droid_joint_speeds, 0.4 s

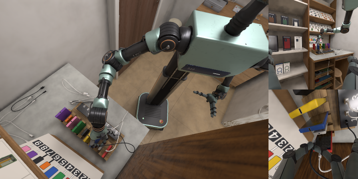R joints 1 50 96 50 -66 -131, 537 -475 1057, 49 3 -87, -63 70 -33, 46, tips 0 -8 145, 12 103 129, -12 8 144. L joints -54 22 96 147 -76 -60, 166 169 1046, 56 -80 20, -81 -58 -5, 126, tips 0 96 132, 12 -103 128, -12 -103 128. Torso joints 905. Base. Camera 549 -370 1848, -44 4 -90, -15 98 12

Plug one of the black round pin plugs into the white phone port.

[0.03, -0.13, -0.10, -0.09, 0.00, -0.09, 0.75, 0.000, 0.000, 0.000, 0.000, 0.000, 0.000, 0.000, 0.000, 0.000, 0.00, 0.00, 0.00, 0.00, 0.00, 0.00, 0.00, 0.000, 0.000, 0.000, 0.000, 0.000, 0.000, 0.000, 0.000, 0.000, 0.000, 0.000, 0.000, 0.000]
